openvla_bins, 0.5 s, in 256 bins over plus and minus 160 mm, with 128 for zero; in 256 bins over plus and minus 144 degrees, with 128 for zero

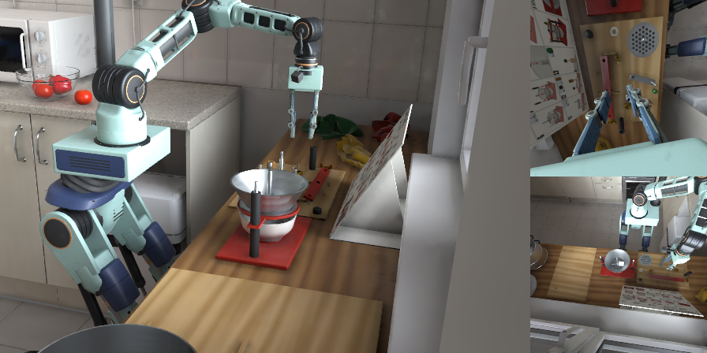R 105 -132 1745, -4 94 34, -100 -6 6, 38. Base. Camera 663, 3 -94 -34

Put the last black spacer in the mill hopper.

154 124 231 128 128 128 70 128 128 128
